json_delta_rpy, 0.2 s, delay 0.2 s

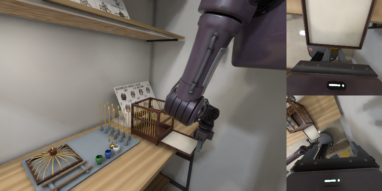R 439 -314 528, 0 0 -100, 0 -100 0, 110. L 287 -49 30, 9 4 -99, 37 -93 -1, 23. Base. Camera -111 544 487, 83 -50 -27, -51 -86 4

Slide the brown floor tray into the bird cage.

{"right": {"position": {"x": -0.3, "y": -0.1, "z": 0.1}}, "left": {"position": {"x": -0.7, "y": -1.0, "z": -0.6}, "grip": 0.00}}
